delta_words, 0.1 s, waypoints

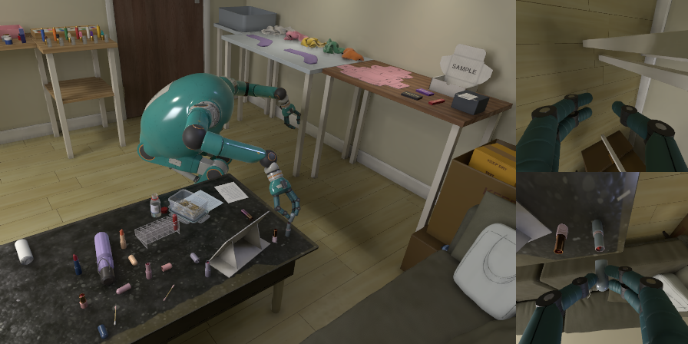R 187 914 1221, 42 73 -53, 83 -7 56, 12, tips 0 -15 145, 12 12 146, -12 16 146. L 296 977 2235, 48 87 13, 74 -48 47, 27, tips 0 23 145, 12 -21 146, -12 -21 146. Base. Camera 1438, 3 51 86, 100 -6 0

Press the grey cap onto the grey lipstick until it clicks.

R down 5 near 1 tipnear 1 ccw 1 tipleft 1 close 12t500506498i500497499m500495498 L up 1 tipaway 0 open 1t500501499i500500500m500500500 B500500500
